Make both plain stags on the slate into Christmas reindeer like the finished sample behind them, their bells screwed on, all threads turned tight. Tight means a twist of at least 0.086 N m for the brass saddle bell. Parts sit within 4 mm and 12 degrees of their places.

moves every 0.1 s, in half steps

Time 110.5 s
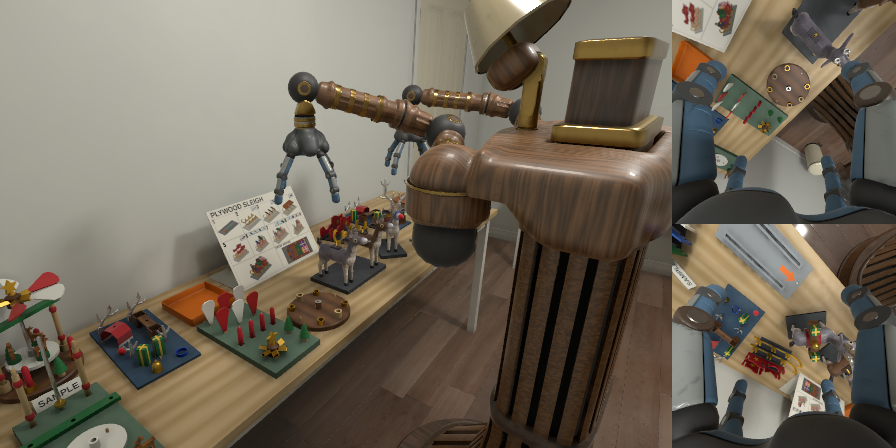C522 R576596665500600500431500427195t500390679i609500679m500609679r391500679e669539619 L477583535500600500569500573195t500610679i610500679m500390679r390500679e576544537

R500498496 L500498496
R501494497 L500496496
R501484497e495492504 L501488497e498490501
R500472496e495478504 L501474497e498478501
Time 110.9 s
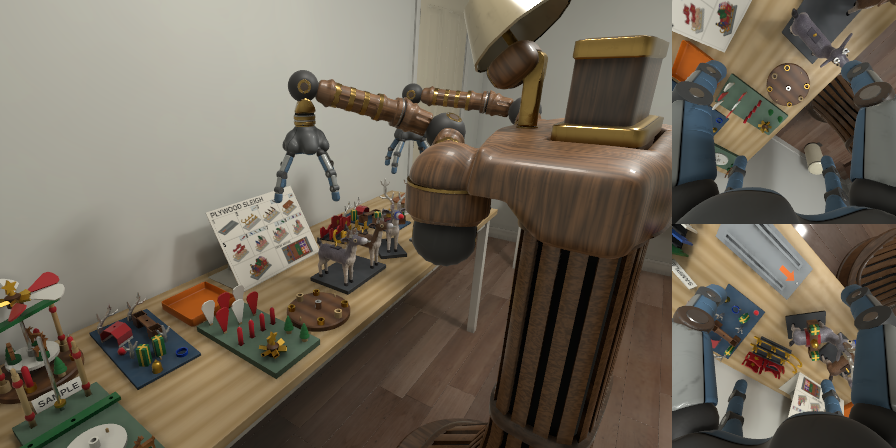C522 R577595665500600500431500427195t500390679i609500679m500609679r391500679e669538619 L477582535500600500569500573195t500610679i610500679m500390679r390500679e576543537

R500462496e495468504 L500462496e498468501
R500454496e495464502 L500456496e496462502
R501448497e495460502 L498450496e496458500
R501452497e495464502 L498454496e496462502
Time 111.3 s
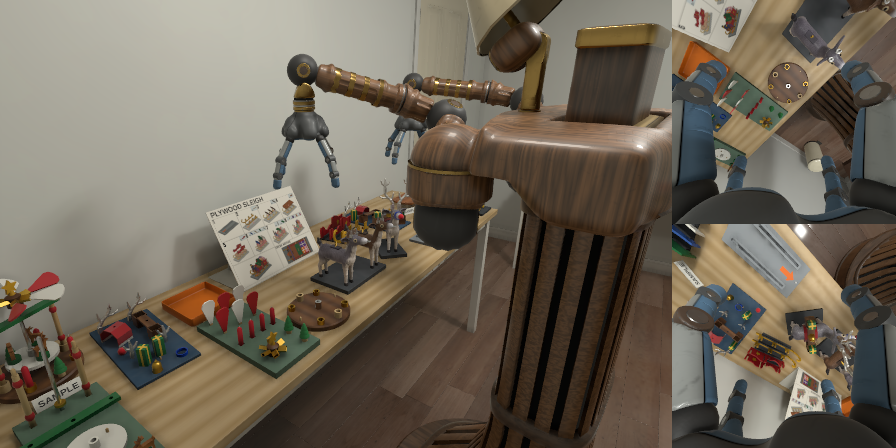C522 R577585665500600500431500427195t500390679i609500679m500609679r391500679e669529619 L477572535500600500569500573195t500610679i610500679m500390679r390500679e576534537

R498458496e495466504 L501460497e498464501
R498460496e495466504 L501460497e499464503
R501458497e495462504 L500458496e499462503
R501454497e495460502 L500454496e498460501
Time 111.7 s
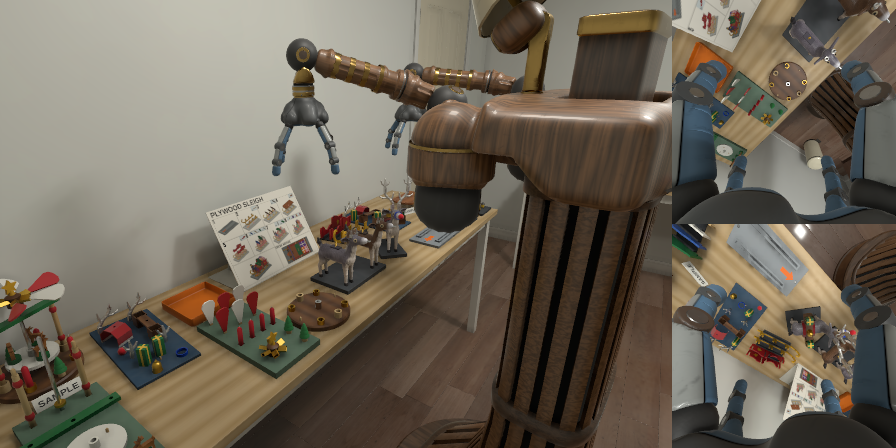C522 R576575665500600500431500427195t500390679i609500679m500609679r391500679e669520619 L477561535500600500569500573195t500610679i610500679m500390679r390500679e576525537

R500456496e495464502 L500458496e498462501
R500460496e495468504 L500464496e499466503
R501458497e495464504 L501460497e499464503
R501458497e495462504 L501458497e499462503
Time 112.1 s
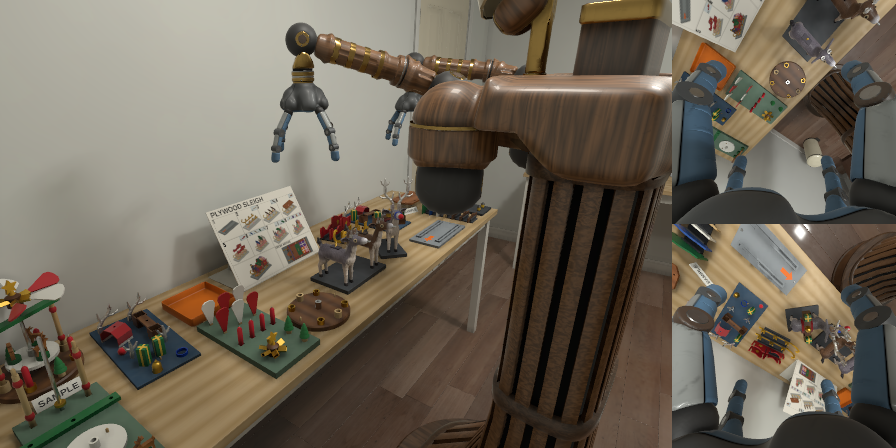C522 R576566665500600500431500427195t500390679i609500679m500609679r391500679e669511619 L477552536500600500569500573195t500610679i610500679m500390679r390500679e576516537

R500454496e495462504 L500456496e496460502
R500456496e495462504 L500458496e496460502
R500454496e495460502 L500456496e498460501
R500456496e495464502 L500458496e498462501
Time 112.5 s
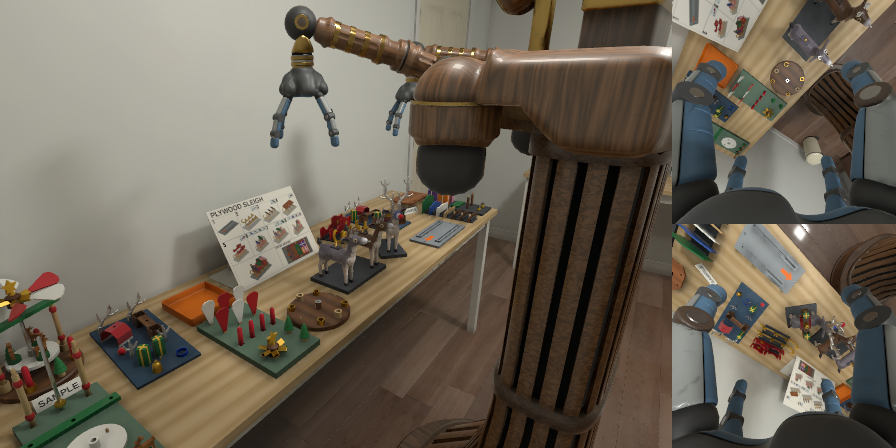C522 R576556665500600500431500427195t500390679i609500679m500609679r391500679e669501619 L477543535500600500569500573195t500610679i610500679m500390679r390500679e576507537

R500464496e495468504 L498466496e499468503
R501476497e498474505 L499478498e500474504
L501490497
hold
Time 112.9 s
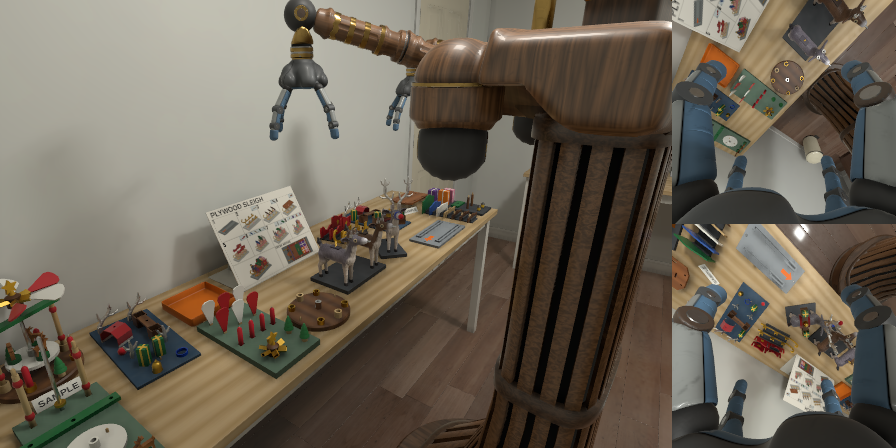C522 R577553665500600500431500427195t500390679i609500679m500609679r391500679e670495619 L477539535500600500569500573195t500610679i610500679m500390679r390500679e576501537

L500498496
hold
hold
hold
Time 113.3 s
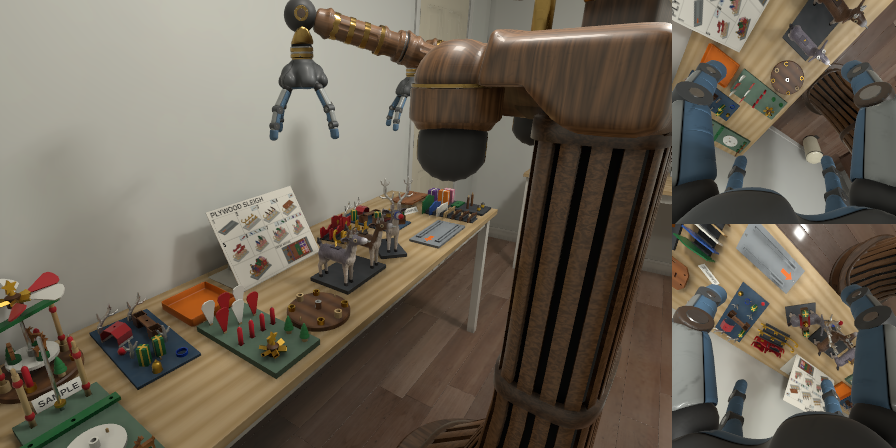C522 R577553665500600500431500427195t500390679i609500679m500609679r391500679e670495619 L477539535500600500569500573195t500610679i610500679m500390679r390500679e576501537

Li505500498r495500498
Li517500493r483500492
Li520500490r480500490
Li522500487r476500486
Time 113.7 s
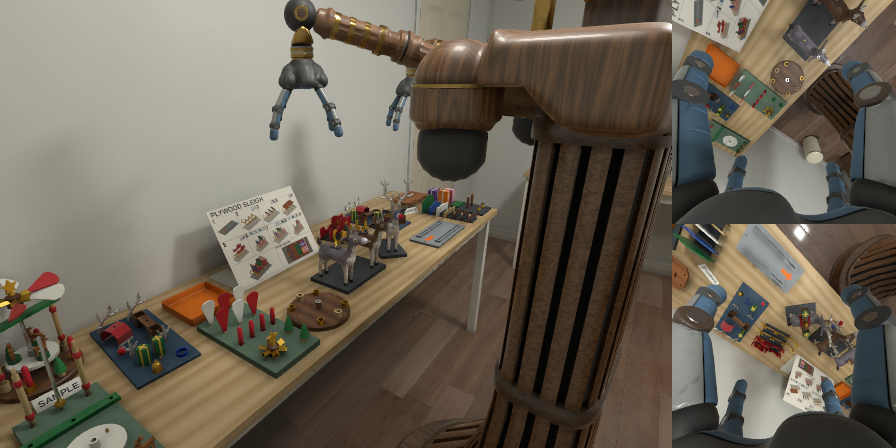C522 R577553665500600500431500427195t500390679i609500679m500609679r391500679e670495619 L477539535500600500569500573195t500610679i626500672m500390679r374500671e576501537

Li516500489r482500488
Li514500490r488500491
Li509500493r492500494
Li507500495
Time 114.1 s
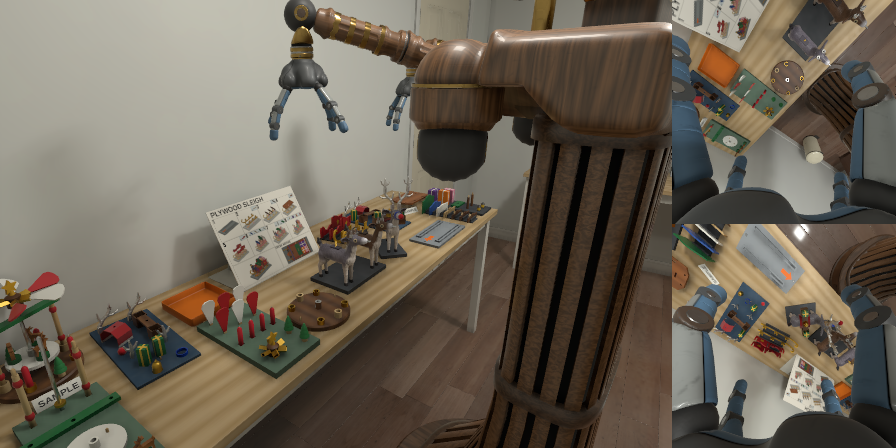C522 R577553665500600500431500427195t500390679i609500679m500609679r391500679e670495619 L477539535500600500569500573195t500610679i642500661m500390679r359500661e576501537

Li504500497r496500498
Ri505500498r495500498 Li502500498r498500498
Ri517500492r483500492
Ri522500489r478500489 Li502500498r499500499
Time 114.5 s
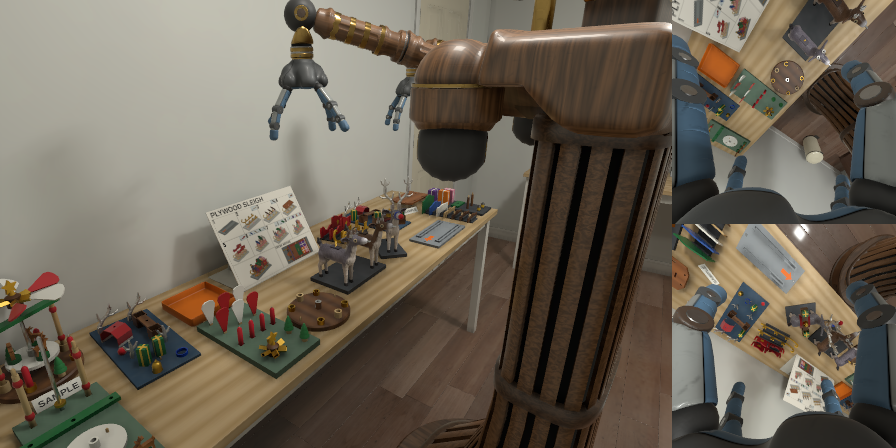C522 R577553665500600500431500427195t500390679i615500677m500609679r385500677e670495619 L477539535500600500569500573195t500610679i642500661m500390679r355500658e576501537

Ri524500487r476500487 Li503500497
Ri518500489r482500489 Li503500497
Ri514500490r486500490 Li503500497
Ri508500493r492500493 Li503500497
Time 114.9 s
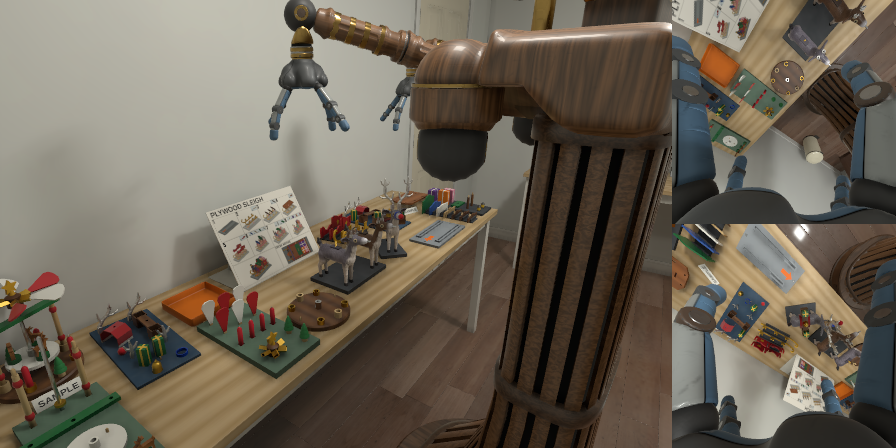C522 R577553665500600500431500427195t500390679i642500661m500609679r358500661e670495619 L477539535500600500569500573195t500610679i641500662m500390679r354500657e576501537

Ri505500495r495500495 Li503500497
Rt500502500m500498500 Lt500497500i505500495m500502500
R500496496t500508500m500492500 L500496496t500492500m500508500e501492497
R500494496t500512500m500488500 Lt500488500m500512500e503482492
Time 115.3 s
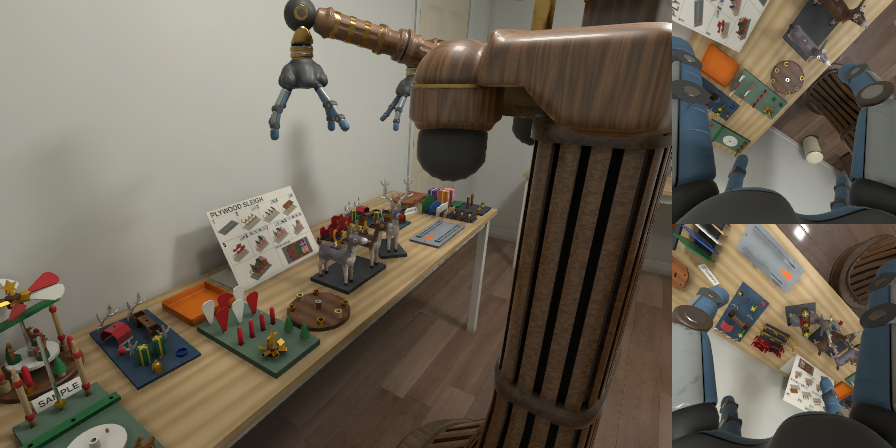C522 R577552665500600500431500427189t500396679i641500662m500604679r359500662e670495619 L477539535500600500569500573188t500604679i640500663m500396679r354500657e576500536

Rt500511500m500489500 L500496496t500489500m500511500
Rt500508500m500489500 Lt500492500m500511500
Rt500506500m500489500 Lt500495500m500511500
Rt500505500m500489500 Lt500496500m500511500
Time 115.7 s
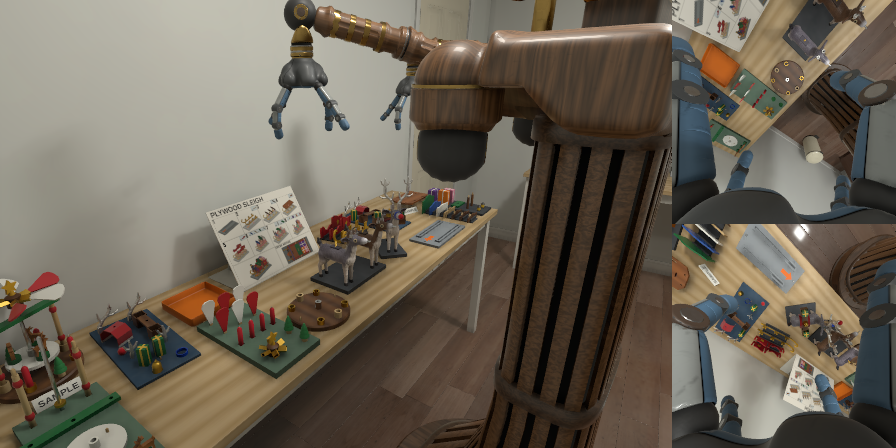C522 R577552665500600500431500427163t500407679i641500662m500590679r359500662e669495619 L477539535500600500569500573163t500593679i640500663m500410679r354500657e577498536

Rt500506500m500489500 Lt500494500m500511500
Rt500507500m500489500 Lt500493500m500511500
R499496494t500508500m500489500 Lt500492500m500511500
R500494491t500508500m500489500 L501498493t500492500m500511500
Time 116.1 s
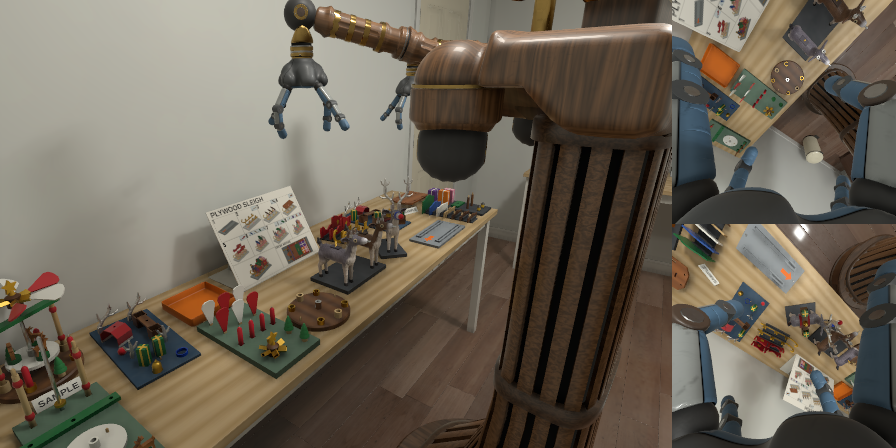C522 R576552665500600500431500427141t500416679i641500662m500576679r359500662e669495619 L477539535500600500569500573141t500584679i640500663m500423679r354500657e577498536

Rt500508500m500489500 Lt500492500m500512500
Rt500508500m500488500 L499498494t500492500m500512500
Rt500508500m500488500 L500498496t500492500m500512500
Rt500508500m500488500 Lt500492500m500512500
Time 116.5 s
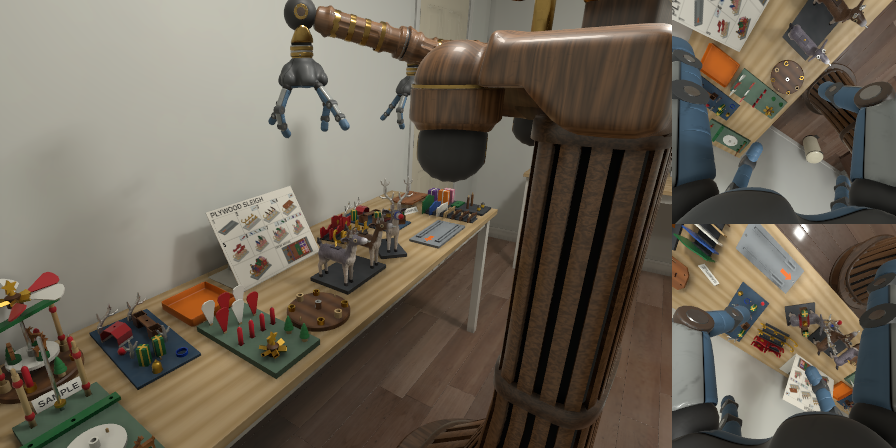C522 R577552664500600500431500427117t500426679i641500662m500563679r359500662e670495619 L477539535500600500569500573117t500574679i640500663m500437679r354500657e577498536

Rt500508500m500488500 Lt500492500m500512500
Rt500511500m500494500 Lt500489500m500505500
Rt500512500m500495500 Lt500488500m500506500e492522510
Rt500512500 Lt500488500e485534515
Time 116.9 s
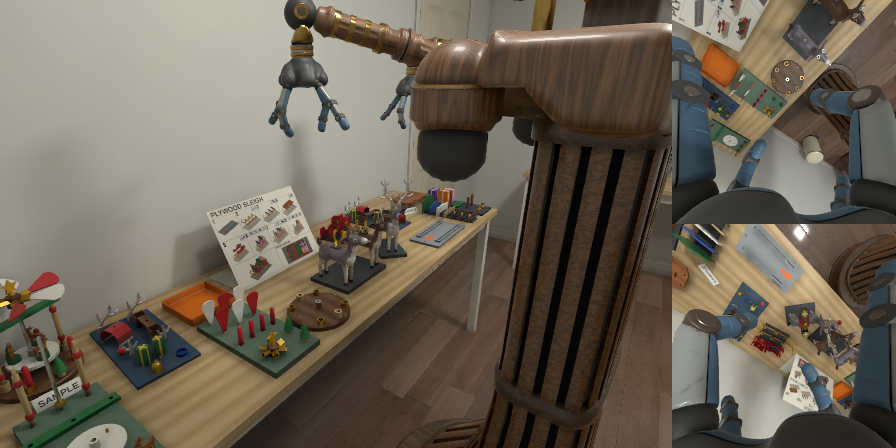C522 R577552664500600500431500427095t500439679i641500662m500554679r359500662e670495619 L477538535500600500569500573095t500561679i640500663m500446679r354500657e576500536

Rt500501499m500496499 Lm500501500
Rt500504499i503500497m500492498r497500497 Lt500497499i505500495m500507499r502500502
Rt500505500i505500495m500500499r495500495 Lt500496500i506500495m500501500r500500501
Rt500504500i505500495m500498500r495500495 Lt500497499m500503499
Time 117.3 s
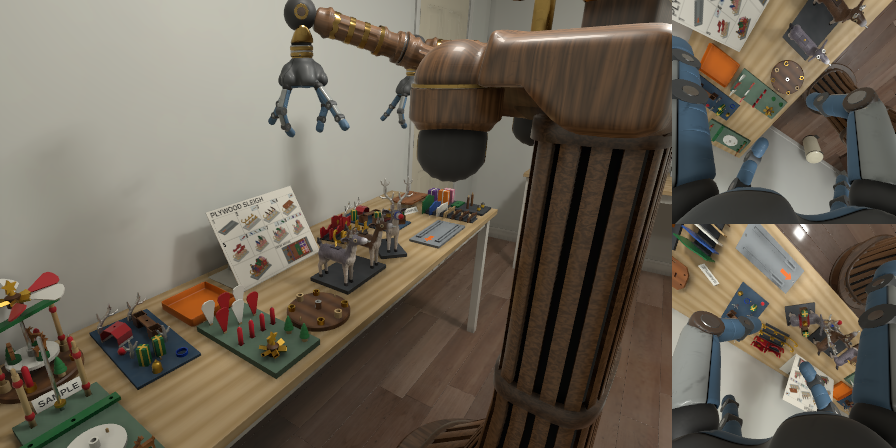C522 R577552664500600500431500427085t500445679i640500663m500550678r360500663e670495619 L477539535500600500569500573084t500555679i642500662m500450679r354500658e575502537

Rt500501500i506500494m500504501r494500494 Lt500494499i503500497m500506498r503500503
Rt500501500i505500496r495500496 Lt500498500i503500497m500499500r501500500
Lm500497501r499500499
Ri505500496r495500496 Lr497500497 B504500501
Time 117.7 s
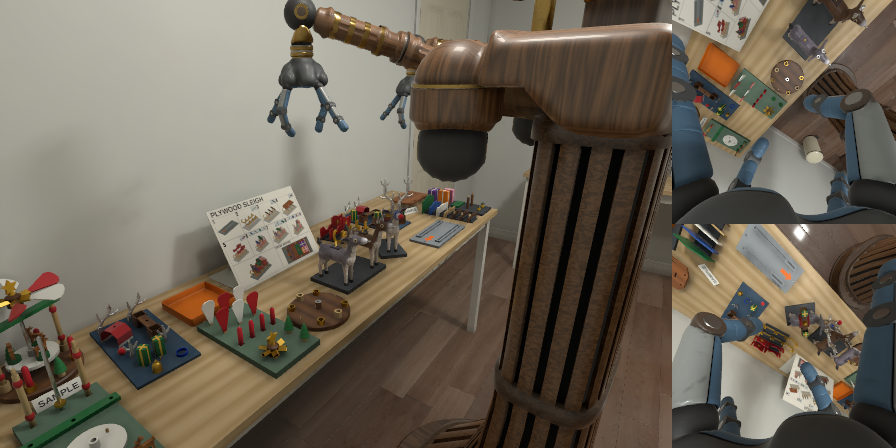C522 R577552664500600500431500427086t500446679i642500661m500552679r358500661e670495619 L477539535500600500569500573081t500552679i645500658m500451678r358500661e575502537

Ri504500496r496500496 Lr495500496 B512501503
B520502505
Lr497500497 B528502506
Rr499500499 B535502508
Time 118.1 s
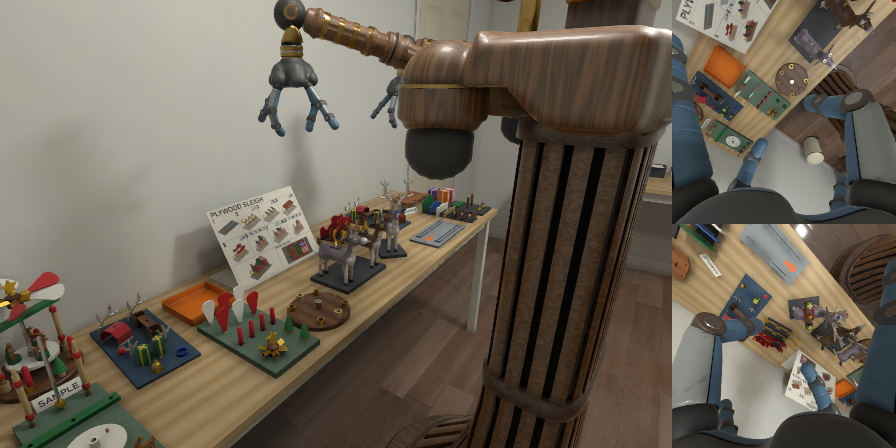C522 R566552670500600500433500426086t500447679i646500657m500552679r354500657e661495625 L468538539500600500568500574083t500552679i646500658m500449679r354500657e567502542

B540503510
B543504510
B544504510
B543503510
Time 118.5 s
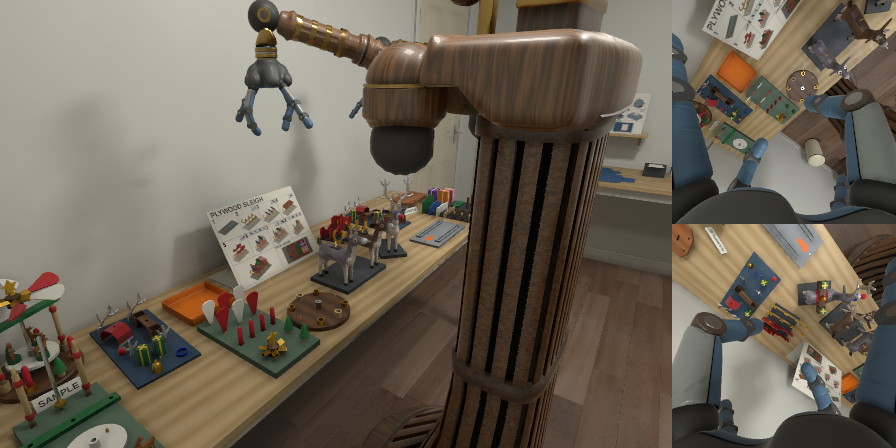C522 R546552680500600500435500424086t500447679i646500657m500552679r354500657e641495638 L453539546500600500566500576083t500552679i646500658m500449679r354500657e551502552

B540503510
B535503509
B530502508
B523501506
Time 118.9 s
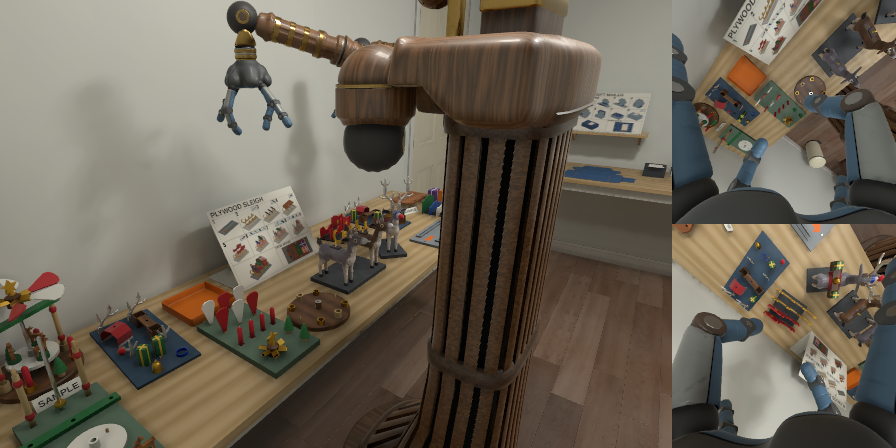C522 R526552689500600500437500422086t500447679i646500657m500552679r354500657e625495649 L437539552500600500563500578083t500552679i646500658m500449679r354500657e536502561

B515501503
hold
hold
hold
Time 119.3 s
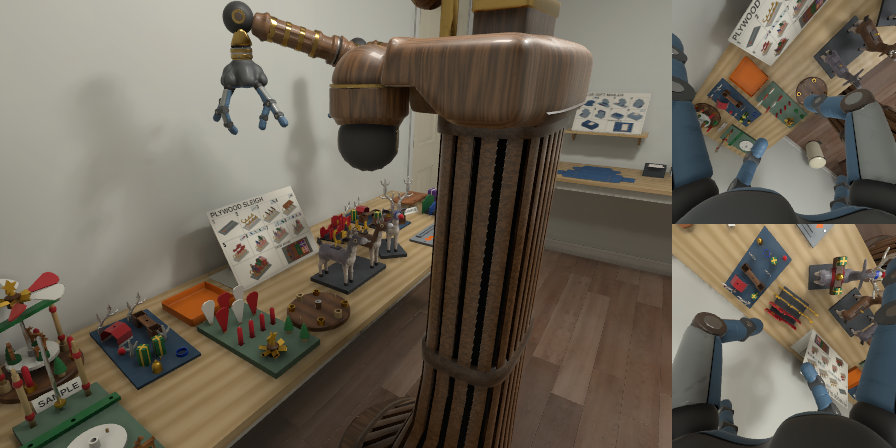C522 R524552689500600500437500422086t500447679i646500657m500552679r354500657e621495651 L435538553500600500563500578083t500552679i646500658m500449679r354500657e533502563

hold
hold
hold
hold
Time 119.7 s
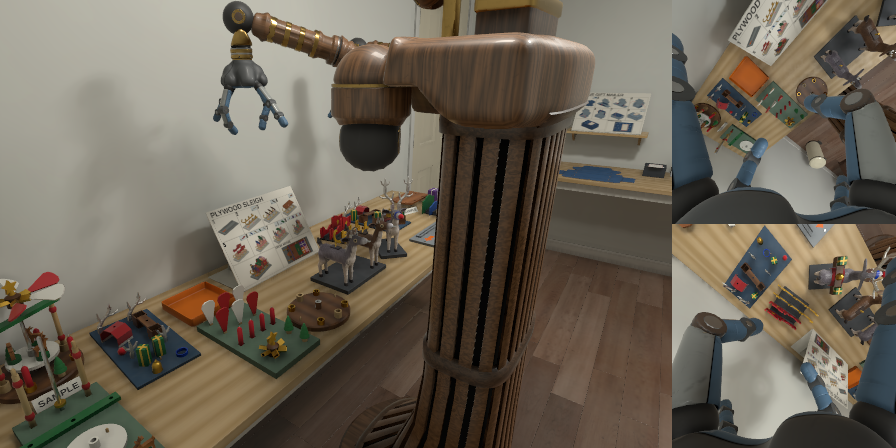C522 R524552690500600500437500422086t500447679i646500657m500552679r354500657e620495652 L435539553500600500563500578083t500552679i646500658m500449679r354500657e532502563

hold
hold
hold
hold
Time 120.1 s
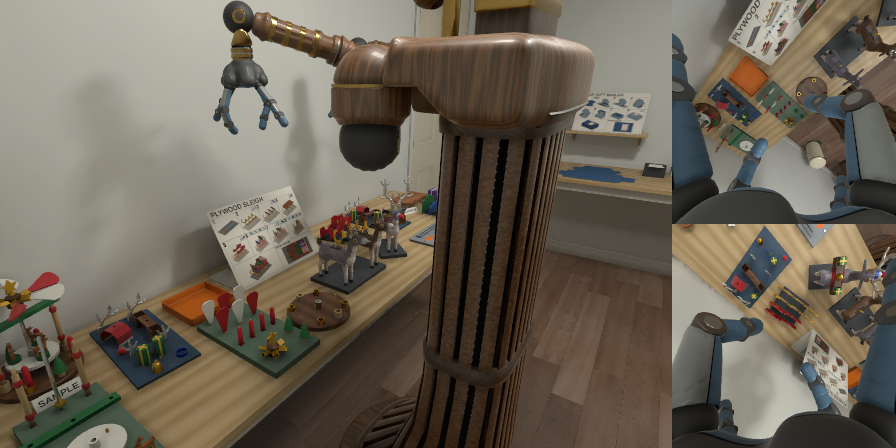C522 R524552690500600500437500422086t500447679i646500657m500552679r354500657e620495651 L435538553500600500563500578083t500552679i646500658m500449679r354500657e533502563

L498500496
L496498495
L493496494501498502500
L491494491501496502500
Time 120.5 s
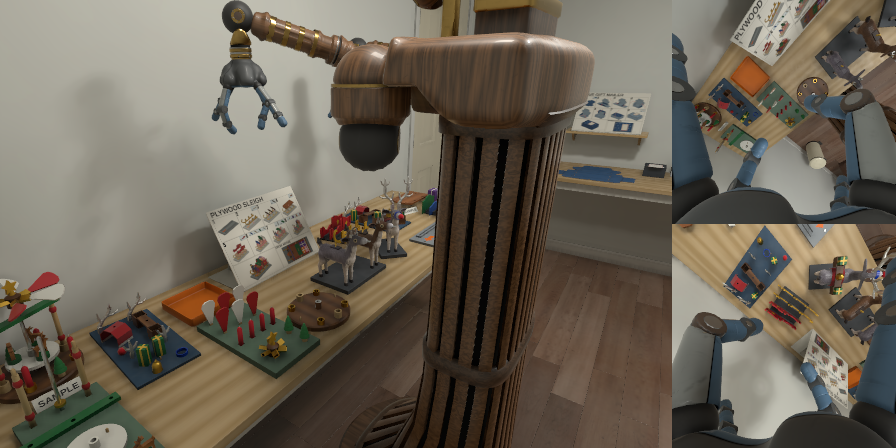C522 R524552690500600500437500422086t500447679i646500657m500552679r354500657e620495652 L434538553500600500563500578083t500552679i646500658m500449679r354500657e532502563

L491492489501494502500
L487490486502494504500
L483488486502494504500e483510506
L480488485502492505500e481512506
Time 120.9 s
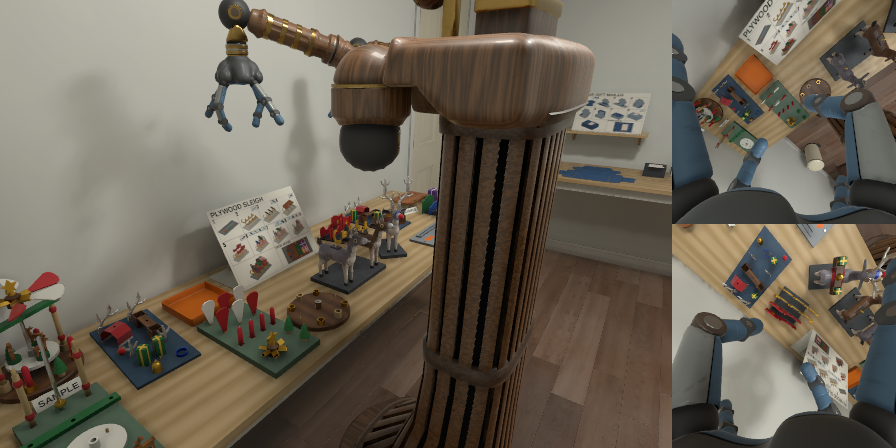C522 R524552690500600500437500422086t500447679i646500657m500552679r354500657e620495651 L431536551497600501558501581083t500552679i646500658m500449679r354500657e529502564

L477488482502490505500e476510506
L475484478502490505500e474508505
L472482477502488505500e472510506
L471480474501486508500e469508505
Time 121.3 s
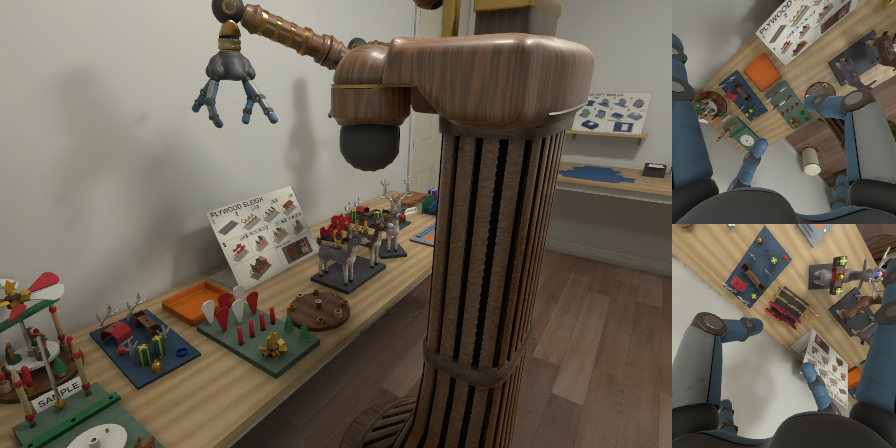C522 R524552690500600500437500422086t500447679i646500657m500552679r354500657e620495651 L424533547492600502551502586083t500552679i646500658m500449679r354500657e524503564

L468478473501486508500e469508505
L467476471504486509500e465510505
L466474467504484509500e462510504
L464472464502482510500e460510503
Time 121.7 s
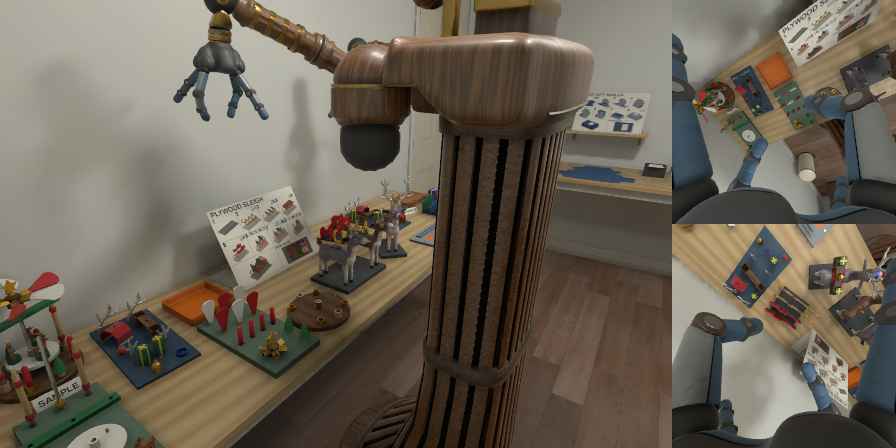C522 R524552690500600500437500422086t500447679i646500657m500552679r354500657e620495651 L417527541485599503540503592083t500552679i646500658m500449679r354500657e516504565

L461472463503482512500e460512503
L462470460503482512500e455514503
L463468457501482513500e454512501
L462466454501480513500e452514500
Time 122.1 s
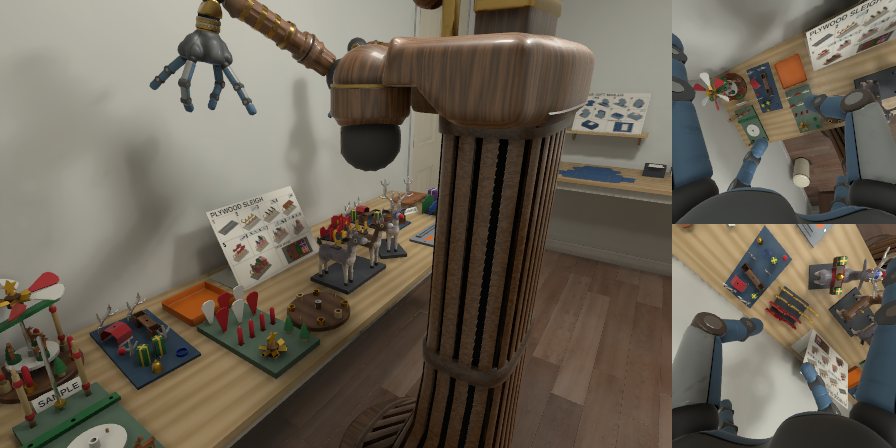C522 R524552690500600500437500422086t500447679i646500657m500552679r354500657e621495651 L408520533476597502526505596083t500552679i646500658m500449679r354500657e507506565

L461464452502478514500e449516499
L462464449502478514500e448514497
L463462447502478514500e448518497
L465460446503478516500e445518494
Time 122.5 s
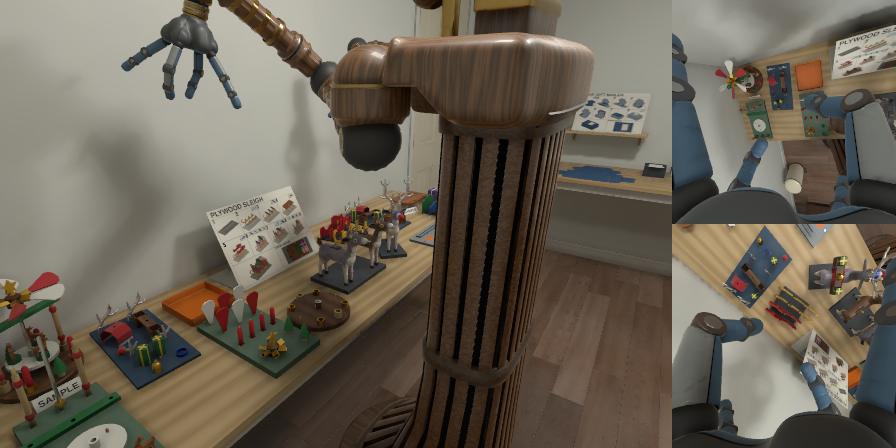C522 R524552690500600500437500422086t500447679i646500657m500552679r354500657e621495651 L400513523467594499511505599083t500552679i646500658m500449679r354500657e495508564

L466458443503478516500e444518492
L465456441501478517500e440518489
L467454440501478517500e439514486
L467454440501478517500e438516484
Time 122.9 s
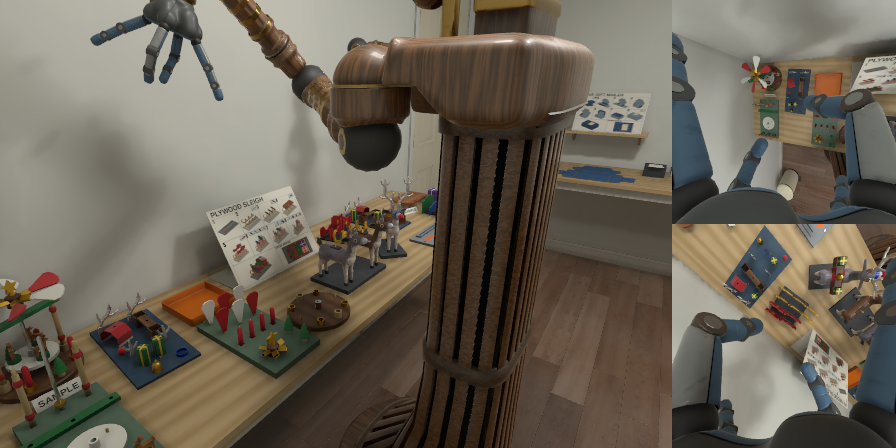C522 R524552690500600500437500422086t500447679i646500657m500552679r354500657e621495651 L392503511456590493493504600083t500552679i646500658m500449679r354500657e481510561

L467452440500480520500e439514481
L467450440500482520500e438516480
L467446440501484522500e434516475
L465444441499486522500e438514473
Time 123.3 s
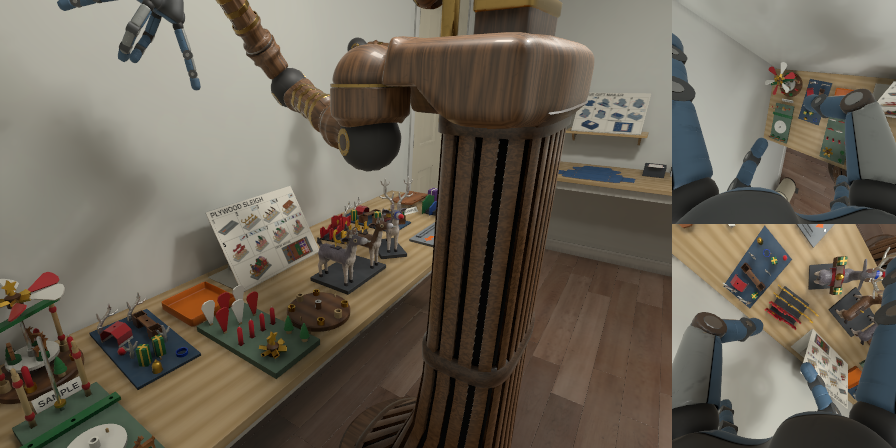C522 R524552690500600500437500422086t500447679i646500657m500552679r354500657e621495651 L384491498445582487478501598083t500552679i646500658m500449679r354500657e467512556

L463442442499490522500e438508469
L463436442498492525500e435504463
L462432440496494526500e436504461
L463430442495498524500e440500459
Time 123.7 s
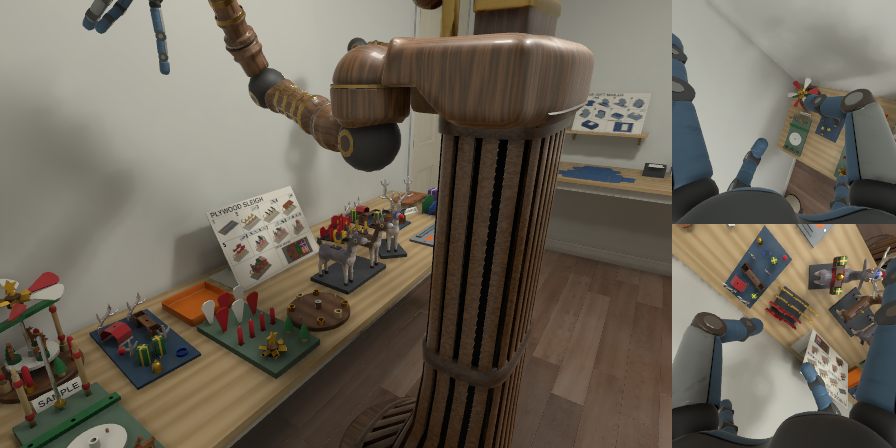C522 R524552690500600500437500422086t500447679i646500657m500552679r354500657e621495651 L374475485431570481471498596083t500552679i646500658m500449679r354500657e453512548

L463426442494500525500e440496455
L463422442493500527500e438500451
L466420443491502528500e442500449
L470418443488504527500e445496446
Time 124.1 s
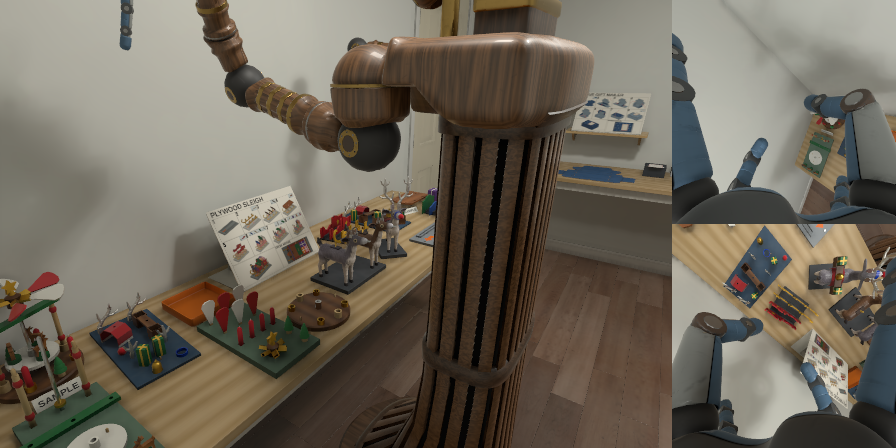C522 R524552690500600500437500422086t500447679i646500657m500552679r354500657e621495651 L366460474421557477472499596083t500552679i646500658m500449679r354500657e439510536

L475416445487504525500e445496441
L480414445487502525500e446496439
L483416446485502524500e450498437
L485418447482504523500e453496435
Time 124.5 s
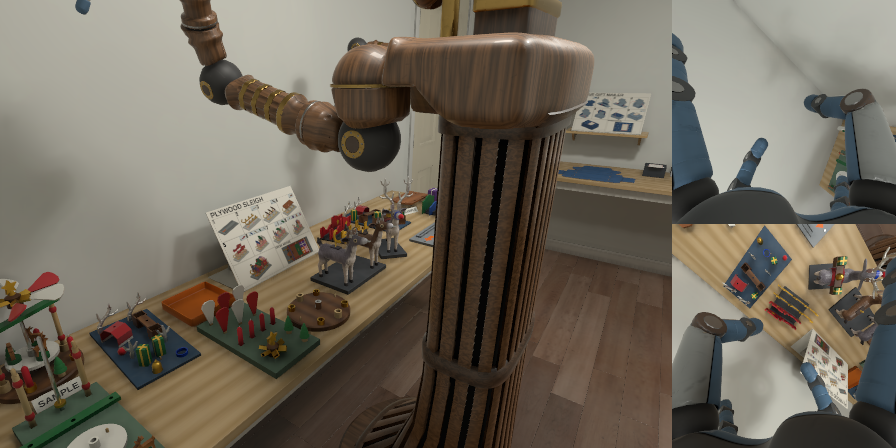C522 R524552690500600500437500422086t500447679i646500657m500552679r354500657e621495651 L361438462411537473473505596083t500552679i646500658m500449679r354500657e428507522

L487418451482504523500e454498431
L490420454481504522500e457496429
L494422457480504520500e461498428
L497424460479504521500e465496426
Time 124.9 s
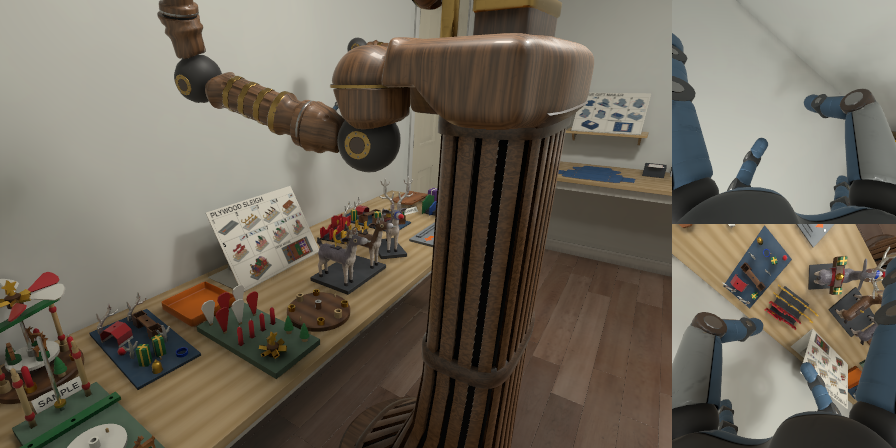C522 R524552690500600500437500422086t500447679i646500657m500552679r354500657e621495651 L359420453406520471473515595083t500552679i646500658m500449679r354500657e418505506

L500428461478504519500e466498425
L500432465477504517500e470498424
L499436468478504514500e474498422
L499442470477504512500e477496420
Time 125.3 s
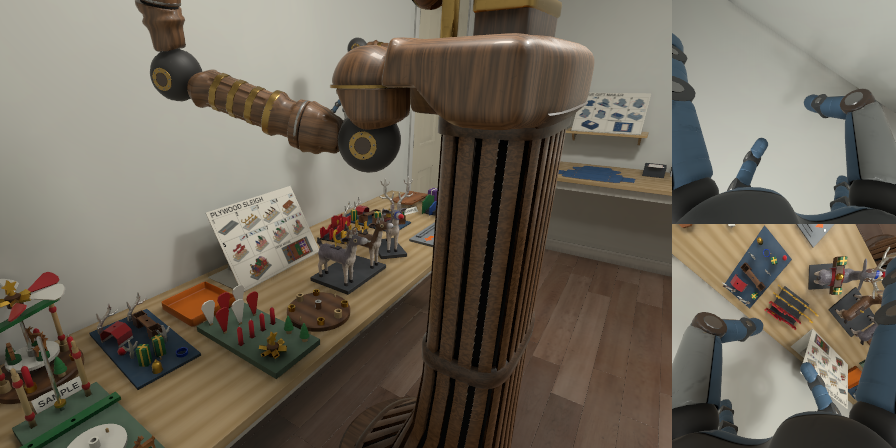C522 R524552690500600500437500422086t500447679i646500657m500552679r354500657e621496651 L358405446405505470473529592083t500552679i646500658m500449679r354500657e412502488

L501444473476504511500e481498423
L500450476475502509500e484498421
L499454478475504509500e487498418
L499460478476504506500e491498421
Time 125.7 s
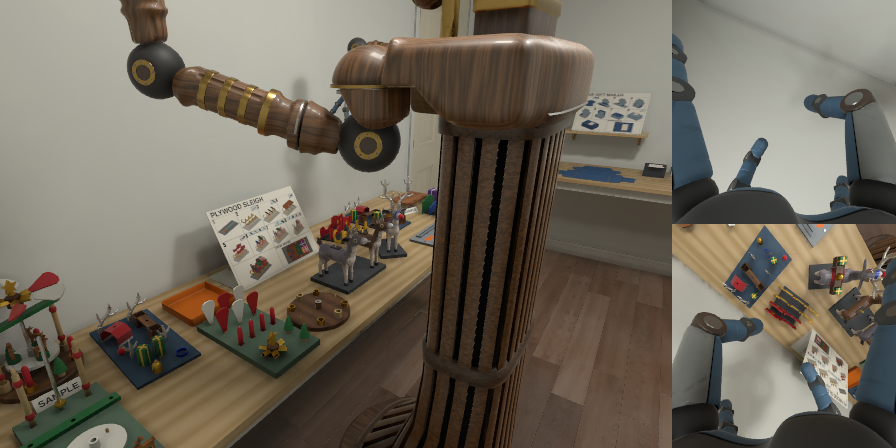C522 R524552690500600500437500422086t500447679i646500657m500552679r354500657e621495651 L358394442404494472472544585083t500552679i646500658m500449679r354500657e409500470

L496466477476504504500e495496425
L495470480477504504500e499498424
L494474483477504502500e502496422
L494478481476504500500e505496423
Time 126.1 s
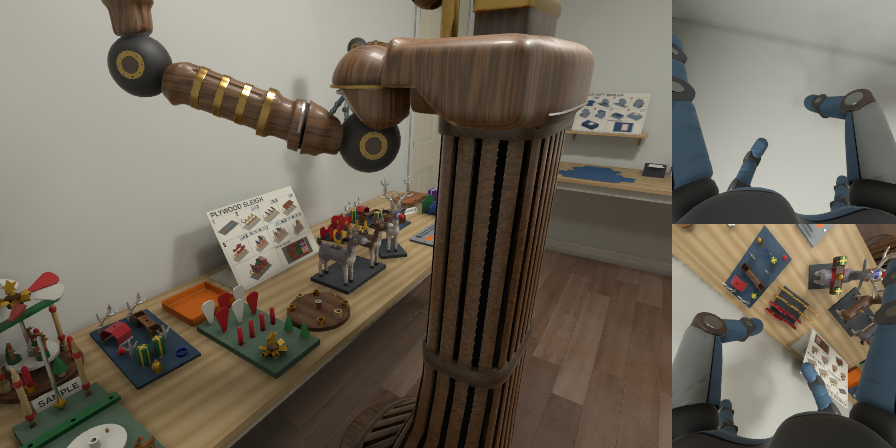C522 R524552689500600500437500422086t500447679i646500657m500552679r354500657e621496652 L356387439404488475473558576083t500552679i646500658m500449679r354500657e409498452

L494484481478504499500e508496424
L494488481479504498500e511494427
L494492483480504496500e515492430
L495494485480504494500e517492435
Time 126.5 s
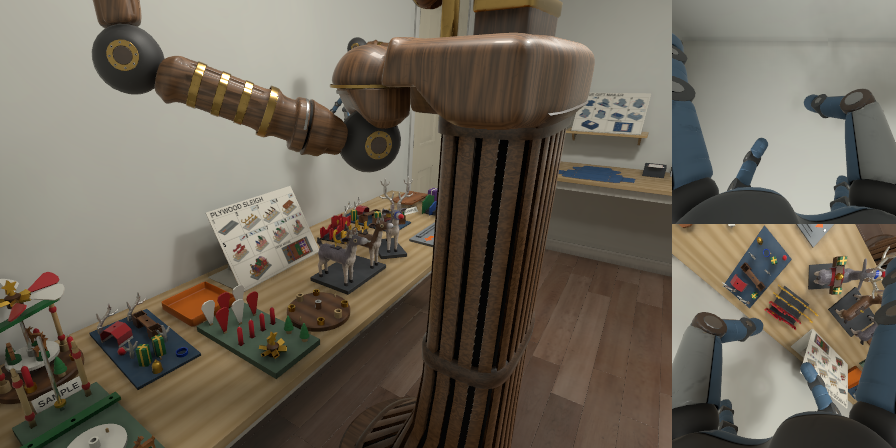C522 R524552689500600500437500422086t500447679i646500657m500552679r354500657e621495652 L354385435403487478476570567083t500552679i646500658m500449679r354500657e412496435

L496496486480502494500e520490436
L499498487482502495500e522488437
L502500490484500494500e526488440
L503504492483498492500e529482443
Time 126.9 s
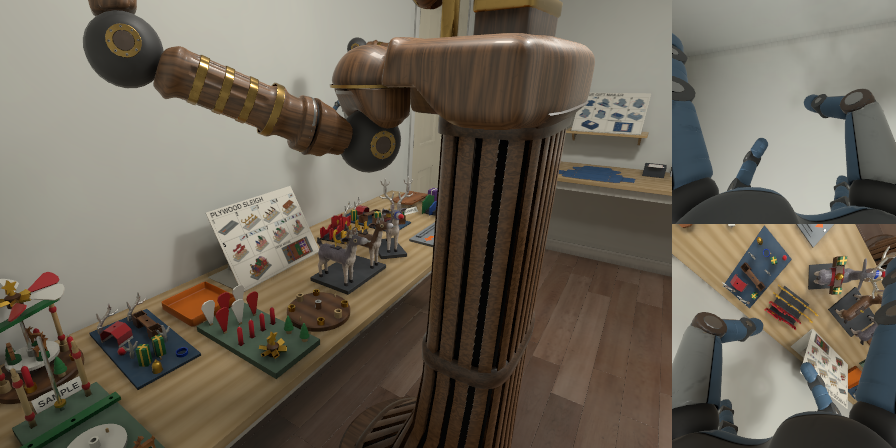C522 R524552689500600500437500422086t500447679i646500657m500552679r354500657e621496652 L353386434403489479479580556083t500552679i646500658m500449679r354500657e417493421

L504506494483498492500e529482447
L505508496486496493500e529482452
L504512498485494491500e532480455
L501516497487492491500e534478458
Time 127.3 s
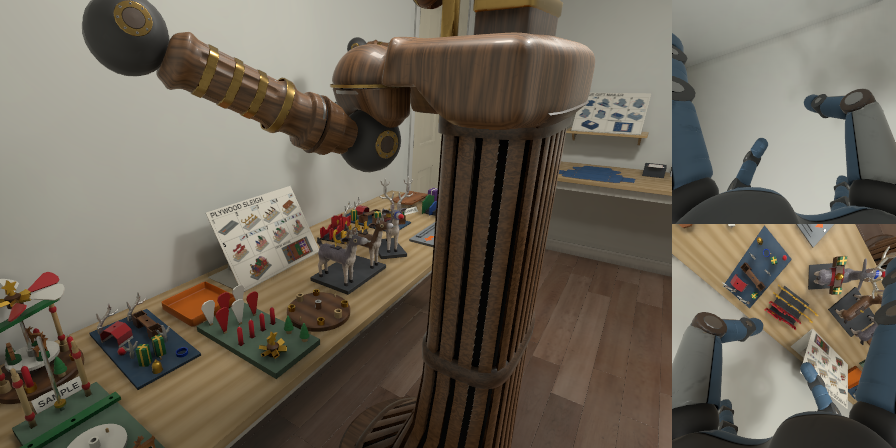C522 R524552689500600500437500422086t500447679i646500657m500552679r354500657e621495652 L353388433403493475482587545083t500552679i646500658m500449679r354500657e425489409

L502518495487492491500e534478463
L501522493489490490500e533478466
L498526490489490490500e534478467
L496530486491490489500e534480469
